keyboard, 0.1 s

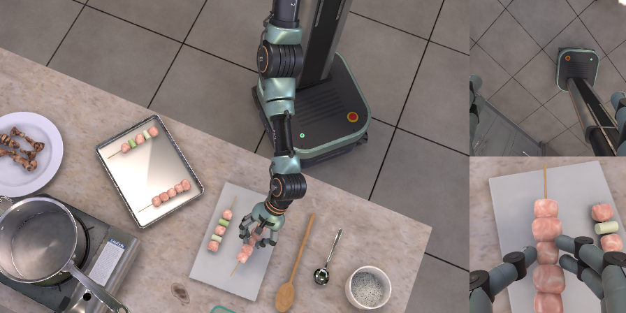R 49 1513 293, -35 84 -41, -85 -10 52, 19, tips 0 -19 145, 12 15 146, -12 19 146. L 760 1092 875, 0 100 0, -93 0 -36, 126, tips 0 75 145, 12 -74 147, -12 -74 147. Camera 1585, 0 94 34, 100 0 0

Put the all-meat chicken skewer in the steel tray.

R> x15 L> r3
